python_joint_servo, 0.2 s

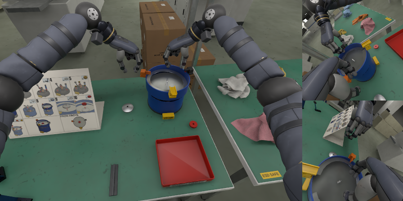R joints 76 31 -51 66 89 -85 -41, 646 -172 1085, 0 0 -100, 35 94 1, 40, tips 15 16 125, 24 74 126, 7 70 126, -10 40 66, -21 39 59. L joints 85 19 -68 66 100 -78 -38, 613 21 1100, -1 1 -100, -13 99 1, 26, tips 15 -25 125, 23 -66 126, 6 -66 126, -10 -40 67, -21 -39 60. Torso joints 727. Base. Head -6 48. Camera 128 -9 1437, 67 -7 -74, -11 -99 0
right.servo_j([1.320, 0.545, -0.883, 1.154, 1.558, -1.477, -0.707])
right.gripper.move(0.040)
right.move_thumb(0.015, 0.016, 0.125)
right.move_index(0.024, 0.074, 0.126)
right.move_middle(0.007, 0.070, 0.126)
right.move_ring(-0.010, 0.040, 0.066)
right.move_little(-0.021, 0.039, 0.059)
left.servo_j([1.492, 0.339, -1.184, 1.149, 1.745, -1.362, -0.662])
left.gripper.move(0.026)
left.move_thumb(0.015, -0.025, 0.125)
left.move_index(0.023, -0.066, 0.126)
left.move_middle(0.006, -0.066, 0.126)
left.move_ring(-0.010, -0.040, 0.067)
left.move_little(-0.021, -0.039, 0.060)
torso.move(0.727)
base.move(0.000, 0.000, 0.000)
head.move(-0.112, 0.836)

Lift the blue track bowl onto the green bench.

right.servo_j([1.327, 0.559, -0.863, 0.958, 1.636, -1.595, -1.058])
right.gripper.move(0.026)
right.move_thumb(0.015, 0.026, 0.125)
right.move_index(0.024, 0.068, 0.126)
right.move_middle(0.007, 0.065, 0.126)
right.move_little(-0.021, 0.039, 0.060)
left.servo_j([1.485, 0.136, -1.185, 0.843, 1.731, -1.358, -0.859])
left.gripper.move(0.022)
left.move_thumb(0.015, -0.027, 0.124)
left.move_index(0.023, -0.064, 0.126)
left.move_middle(0.006, -0.064, 0.126)
torso.move(0.730)
head.move(-0.113, 0.838)
